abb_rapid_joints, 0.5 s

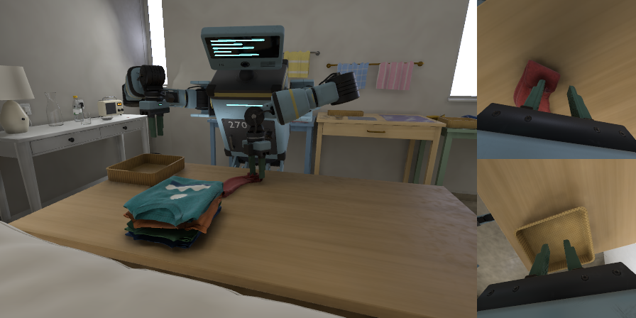R joints 129 47 -78 102 96 -105 -28, 517 -244 174, 0 -1 -100, 100 -10 0, 28. L joints 137 31 -112 114 91 -76 41, 470 132 36, 6 7 -100, 64 76 9, 45. Torso joints 300. Base. Camera 1383 343 354, -92 -28 -27, -29 96 0
T_ROB_R: MoveAbsJ [128.8,46.8,-78.1,102.4,96.5,-104.7,-27.7], vmax, fine, tool0;
T_ROB_R: g_MoveTo 28.3;
T_ROB_L: MoveAbsJ [137.5,31.2,-111.5,113.8,90.9,-75.8,40.9], vmax, fine, tool0;
T_ROB_L: g_MoveTo 44.6;
Set_torso [300.2];
Set_base [0.0,0.0,0.0];

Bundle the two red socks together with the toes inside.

T_ROB_R: MoveAbsJ [129.2,46.8,-77.9,102.4,96.7,-105.1,-27.7], vmax, fine, tool0;
T_ROB_L: MoveAbsJ [138.3,32.3,-112.0,114.5,93.2,-75.4,59.8], vmax, fine, tool0;
Set_torso [297.1];
Set_base [0.1,0.0,0.0];
